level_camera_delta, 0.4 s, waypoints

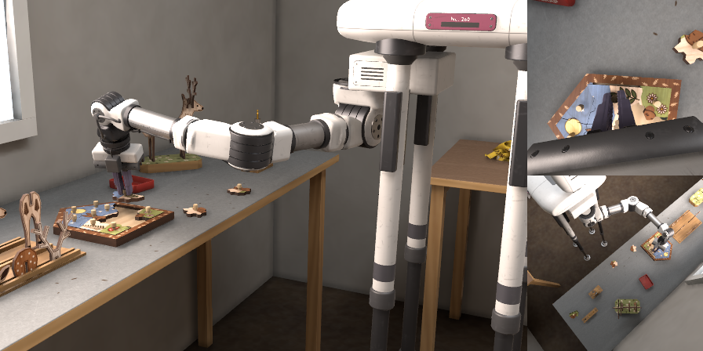R -338 463 1626, 6 95 32, 98 0 -18, 10. Base. Camera 1385, 0 25 97, 100 -1 0

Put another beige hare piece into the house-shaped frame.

R500504500500500500490 B500500500
